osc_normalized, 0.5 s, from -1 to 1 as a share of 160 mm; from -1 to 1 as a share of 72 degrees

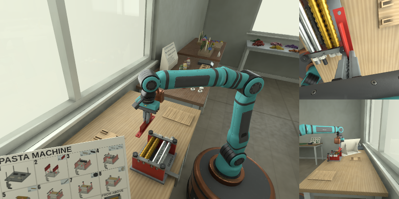R 578 426 188, 0 0 -100, 100 -1 0, 3. Base. Camera 302 1057 740, 33 -78 -53, -91 -42 6

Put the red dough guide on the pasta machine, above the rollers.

[-0.461, 0.349, -0.094, 0.000, 0.000, 0.000, 1.00, 0.000, 0.000, 0.000]
